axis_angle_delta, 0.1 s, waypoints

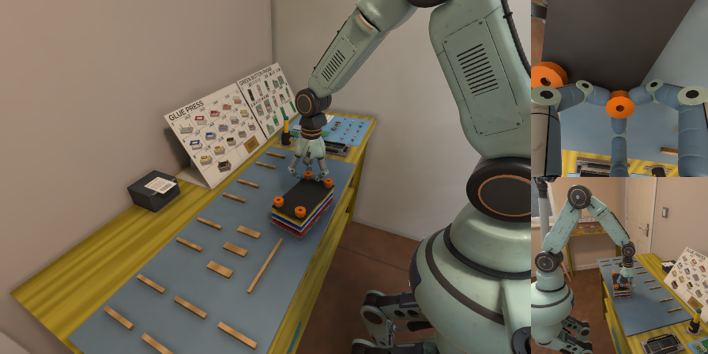R 393 -110 90, 1 0 -100, 97 -24 1, 21, tips 0 -19 131, 17 9 131, -16 8 131. Base. Camera 160 536 575, 43 -70 -58, -87 -49 -5

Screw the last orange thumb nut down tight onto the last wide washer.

position: 0.1 0.1 0.2; rotation: 0.00 0.00 -1.00 11.5; gripper: 0.6; thumb: 0.0 1.8 -1.2; index: -2.4 -1.4 -2.1; middle: 2.3 -1.2 -2.0
base: 0.0 0.0 0.0
